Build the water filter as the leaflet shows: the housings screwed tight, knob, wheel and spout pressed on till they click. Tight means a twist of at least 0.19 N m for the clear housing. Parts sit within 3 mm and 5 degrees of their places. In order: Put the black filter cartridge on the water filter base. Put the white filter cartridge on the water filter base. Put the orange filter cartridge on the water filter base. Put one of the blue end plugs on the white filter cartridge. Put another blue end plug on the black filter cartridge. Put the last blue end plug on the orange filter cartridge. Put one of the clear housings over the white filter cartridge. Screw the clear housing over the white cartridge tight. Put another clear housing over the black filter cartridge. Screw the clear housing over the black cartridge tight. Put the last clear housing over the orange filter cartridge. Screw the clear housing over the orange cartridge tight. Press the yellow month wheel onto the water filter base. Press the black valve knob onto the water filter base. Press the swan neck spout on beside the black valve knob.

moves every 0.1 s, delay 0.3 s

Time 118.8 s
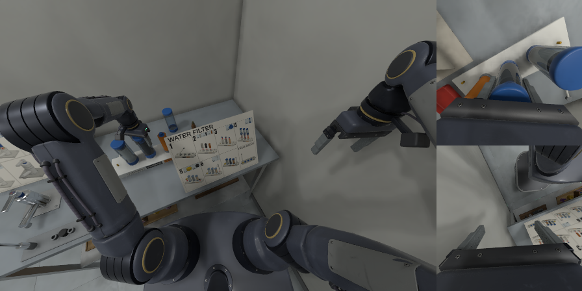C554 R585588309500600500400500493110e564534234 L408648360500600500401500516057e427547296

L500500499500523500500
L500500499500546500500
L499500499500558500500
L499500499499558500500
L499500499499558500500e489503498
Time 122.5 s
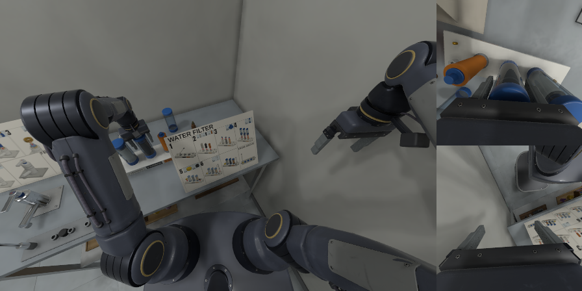C554 R585588309500600500400500493110e563534234 L408648359501600500431500428070e436548299

L500500499500443500482
L500499499501443500500e521506509
L500499499501447500500
L501499499500465500500
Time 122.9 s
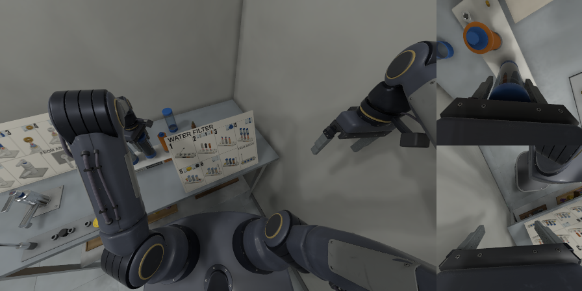C554 R585588309500600500400500493110e563534234 L408648359500600500505500400070e443549303

L500499499500486500500
hold
hold
L500500499500523500500
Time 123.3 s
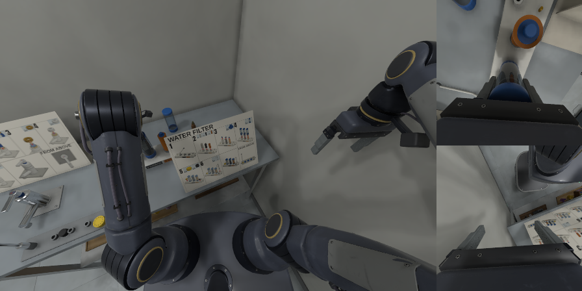C554 R585588309500600500400500493110e563534234 L408648359500600500561500421057e449551305

L500500499500545500500
L500500499500557500500
L500500499500557500500
L500500499500558500500
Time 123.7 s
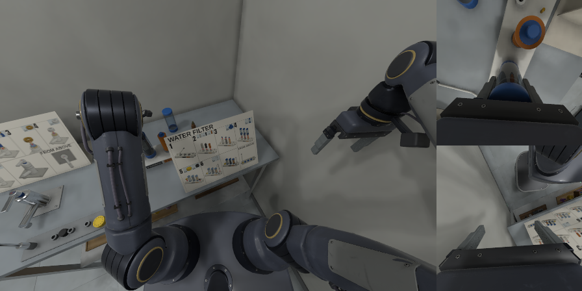C554 R585588309500600500400500493110e563534234 L407648359500600500544500410057e446550303

L501500499500557500500
L501500499499558500500
L500500498499557500500e485499495
L500500498499558500500
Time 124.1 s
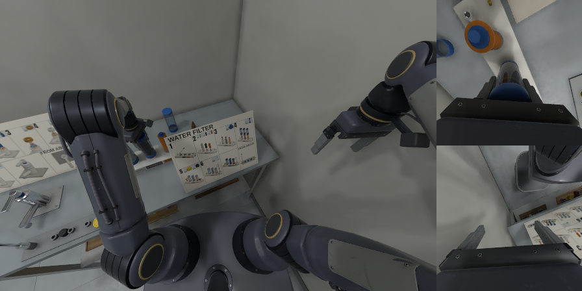C554 R585588309500600500400500493110e563534234 L407648360500600501466500406057e438548300

L500500498499557500500
L500500498499558500500
L500500498499557500500
L500500498500556500500
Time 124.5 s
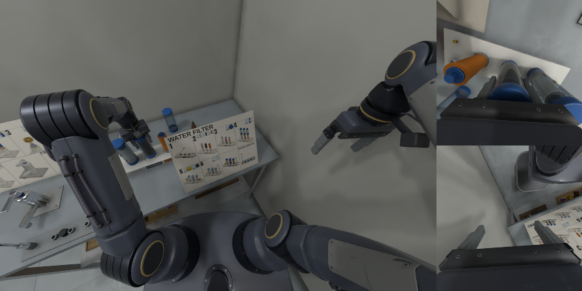C554 R585588309500600500400500493110e563534234 L408648360500600500405500469057e431547297

L499500498500558500500
L499500499500558500500
L499500499500558500500
L499500499500557500500
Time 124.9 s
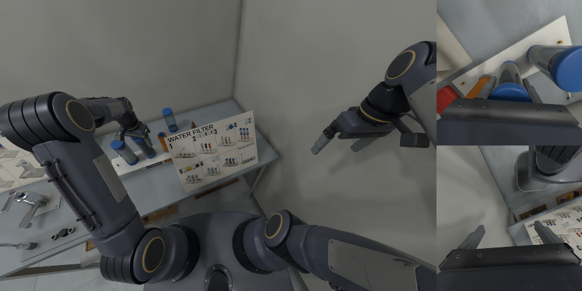C554 R585588309500600500400500493110e563534234 L408649359500600500411500546057e424548295

L499500499500556500500e490502497
L499500499500557500500
L499500499500557500500
L499500499500557500500
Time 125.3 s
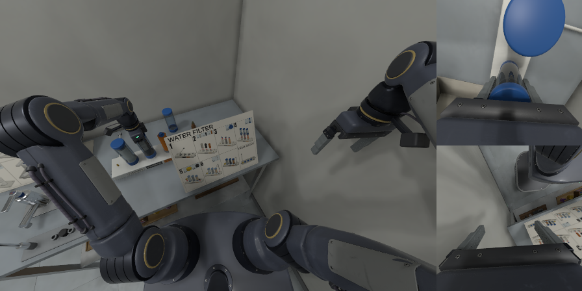C554 R585588309500600500400500493110e563534234 L408649359499600500473500596057e419549294

L499500499499556500513
L499500499499558500500
L499500499499553500500
L499500499499536500500
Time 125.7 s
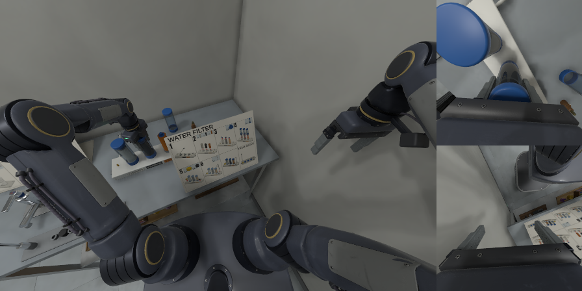C554 R585588309500600500400500493110e563534234 L408649359499600500542500591057e414550292

hold
L501499499
L501499499500496500500
L501499499500478500500
